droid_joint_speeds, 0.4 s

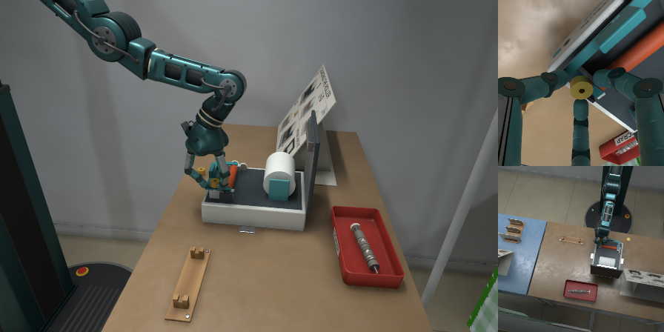R joints 1 41 37 -10 -109 -19, 538 -16 890, 12 4 -99, 94 30 13, 33, tips 0 -25 152, 21 12 152, -21 12 152. Torso joints 819. Base. Camera 712 -728 1353, -11 86 -50, 99 14 2

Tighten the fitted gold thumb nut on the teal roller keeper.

[-0.15, -0.31, 0.59, -0.82, 0.49, -1.92, 0.78, 0.000, 0.000, 0.000, 0.000, 0.000, 0.000, 0.000, 0.000, 0.000, 0.000, 0.000, 0.000, 0.000]
